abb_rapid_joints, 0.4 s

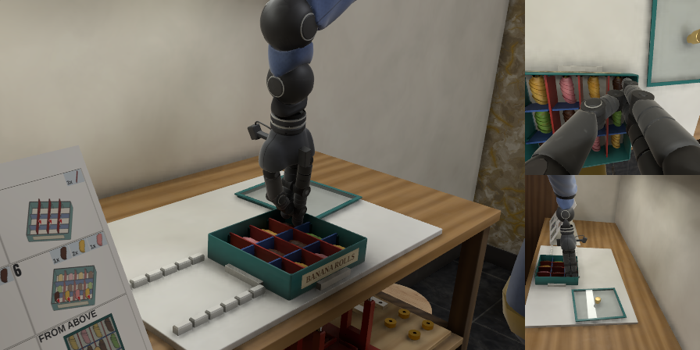R joints 107 20 -127 116 -66 -5 -88, 676 -115 67, 13 -18 -98, -3 -98 17, 0, tips 0 21 173, 15 26 191, -15 24 191. Torso joints 661. Base. Camera -30 718 533, 63 -69 -34, -72 -69 5
MoveAbsJ [107.4,20.5,-126.6,115.7,-66.5,-5.3,-87.9], vmax, fine, tool0;
g_MoveTo 0.0;
Set_thumb [0.0,21.3,172.7];
Set_index [15.2,25.9,191.5];
Set_middle [-15.2,24.1,191.4];
Set_torso [661.0];
Set_base [0.0,0.0,0.0];

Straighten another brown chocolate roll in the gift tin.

MoveAbsJ [106.3,20.8,-125.6,115.5,-67.4,-6.0,-88.1], vmax, fine, tool0;
Set_thumb [0.0,43.3,156.7];
Set_index [15.2,19.0,190.8];
Set_middle [-15.2,14.1,190.4];
Set_torso [662.3];
